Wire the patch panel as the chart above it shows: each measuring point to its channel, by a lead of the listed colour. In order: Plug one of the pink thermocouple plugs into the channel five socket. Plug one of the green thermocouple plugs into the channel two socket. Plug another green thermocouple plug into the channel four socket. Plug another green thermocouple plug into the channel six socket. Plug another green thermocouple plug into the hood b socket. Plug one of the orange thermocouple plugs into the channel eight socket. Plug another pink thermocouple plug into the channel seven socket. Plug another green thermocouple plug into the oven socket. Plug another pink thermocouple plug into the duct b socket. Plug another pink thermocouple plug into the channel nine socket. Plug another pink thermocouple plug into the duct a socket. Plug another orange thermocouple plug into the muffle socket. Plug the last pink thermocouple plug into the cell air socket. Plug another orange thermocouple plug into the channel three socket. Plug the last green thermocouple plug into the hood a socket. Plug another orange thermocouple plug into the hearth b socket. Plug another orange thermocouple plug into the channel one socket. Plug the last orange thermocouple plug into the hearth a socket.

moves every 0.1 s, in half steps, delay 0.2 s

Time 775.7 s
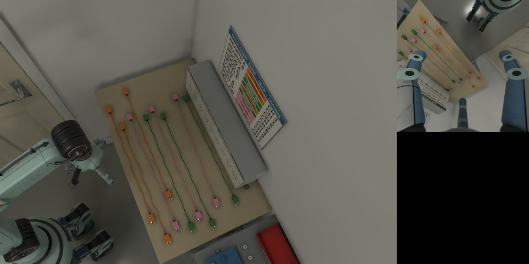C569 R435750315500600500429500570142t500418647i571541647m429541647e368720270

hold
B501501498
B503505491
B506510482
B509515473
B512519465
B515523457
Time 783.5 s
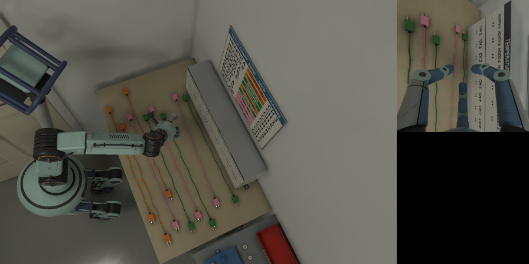C569 R497824382531571563594465493039t500472647i524514646m476514646e393762335

R500540500e498540498
R498538500e496536498
R498534500500500498500e496532498
R498528500e496530500
R498520500e498522500
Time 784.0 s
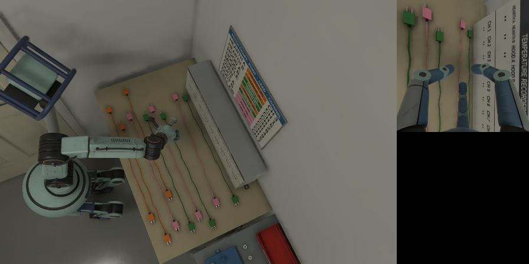C569 R497834382531571563593465493039t500472647i524514646m476514646e393772334

R500510500
hold
hold
hold
R501490526500498500500t500497500i503502500m497502500
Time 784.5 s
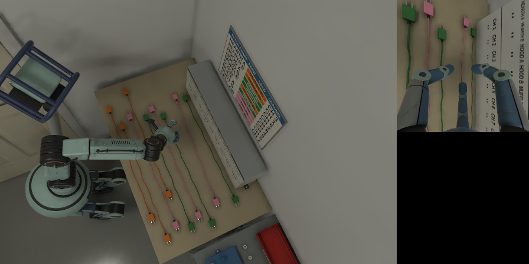C569 R497839382532571563593464493039t500472647i524514646m476514646e392777334

R502482556500492500500
R505492582500486500500
R507510598500480502500
R507522606500476500500
R508530608500474500500
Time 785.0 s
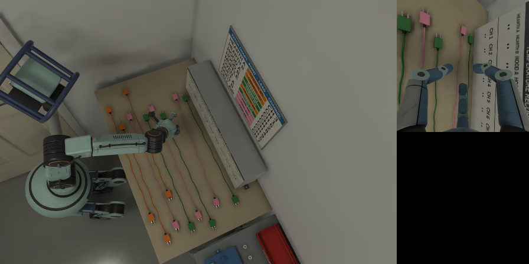C569 R497837393528571565593464499045t500470647i526515646m473515646e396778335

R507536604502474500500
R507544598502476500500
R505550588502480500500
R504552572502484500500
R502546546
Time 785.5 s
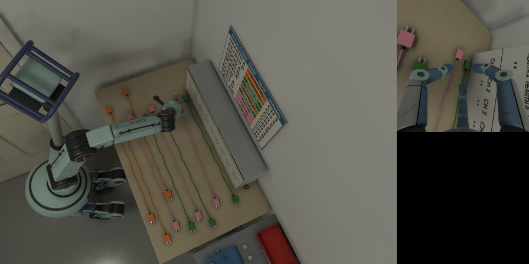C569 R499845421512571569592465520046t500469647i527516646m473515646e413785344

R501536522
R500520508
R500508502500498500500
hold
hold
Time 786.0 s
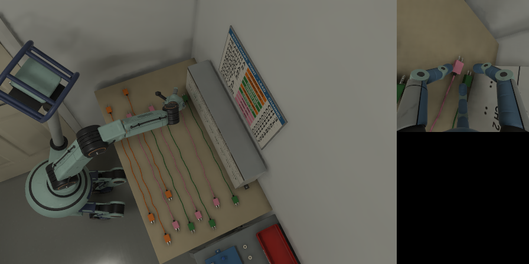C569 R500856433507571570590465526046t500469647i527516646m473515646e420791350

R500506514500498500500
R501514528500496500500
R499522530500496500500
R497526520500496500500
R496524512
